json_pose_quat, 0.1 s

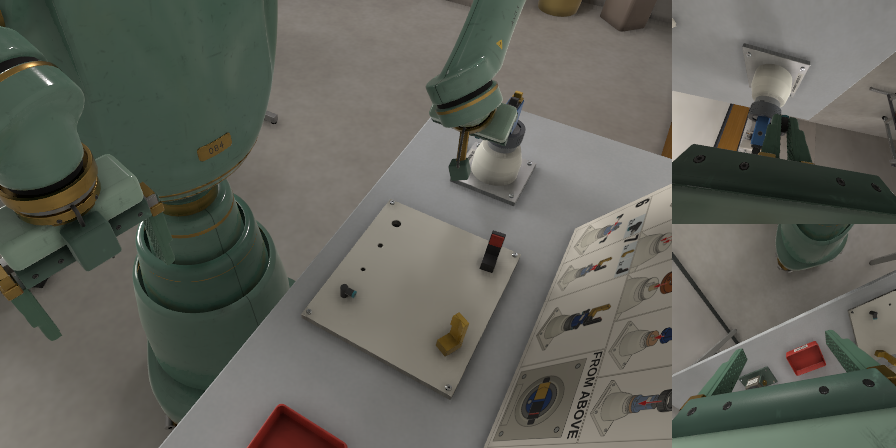R 348 -250 226, 0 0 -100, 0 100 0, 110. L 400 328 120, -17 66 -73, -97 -24 0, 10. Base. Camera 703 -303 635, -47 48 -74, 71 70 0
{"right": {"position": [0.348, -0.250, 0.226], "rotation": [0.000, 0.000, 1.000, 0.000], "gripper": 0.110}, "left": {"position": [0.400, 0.328, 0.120], "rotation": [0.225, -0.733, 0.573, 0.289], "gripper": 0.010}, "base": [0.000, 0.000, 0.000]}

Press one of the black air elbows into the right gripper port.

{"left": {"position": [0.404, 0.330, 0.121], "gripper": 0.000}}
